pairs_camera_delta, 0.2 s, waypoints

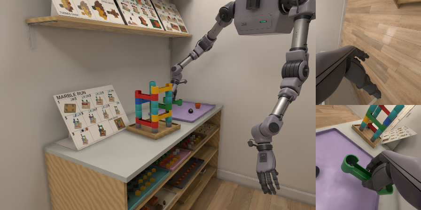R 116 -31 1754, 0 97 25, -52 21 -83, 22, tips 15 27 124, 22 64 125, 5 64 125, -11 40 60, -27 38 55. L 500 338 970, 53 84 9, 64 -47 60, 96, tips 15 12 123, 26 -105 124, 5 -106 125, -16 -106 122, -40 -102 103. Base. Camera 1224, 0 -97 -24

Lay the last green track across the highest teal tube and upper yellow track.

R: position x=-9 y=-18 z=-39 rotation rx=-0.5 ry=+0.7 rz=+0.2 grip=-15 thumb thumb_x=+2 thumb_y=+19 thumb_z=-6 index index_x=-1 index_y=-11 index_z=-3 middle middle_x=+0 middle_y=-9 middle_z=-4 ring ring_x=+0 ring_y=+0 ring_z=-2 little little_x=+0 little_y=+1 little_z=-1 | L: position x=-1 y=+0 z=+0 rotation rx=-0.1 ry=+0.0 rz=+0.0 | base forward=+0 left=+0 turn_left=+0.0
